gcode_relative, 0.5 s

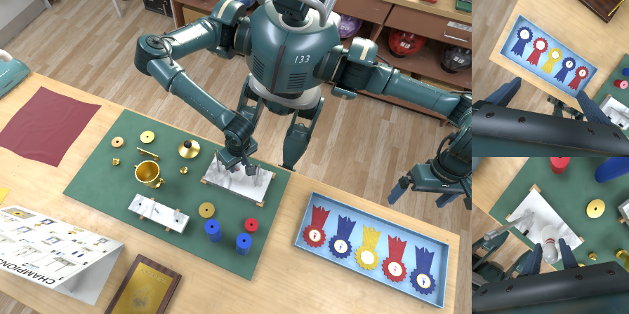R 416 -11 153, 1 -1 -100, 87 -50 1, 33. L 382 462 295, 20 7 -98, 34 -94 1, 110. Base. Camera 771 136 984, -41 -18 -90, -41 91 1

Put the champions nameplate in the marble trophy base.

T1 G91 G1 X-0.1 Y-1.0 Z30.9 A0.0 B0.0 C0.0 S40.0
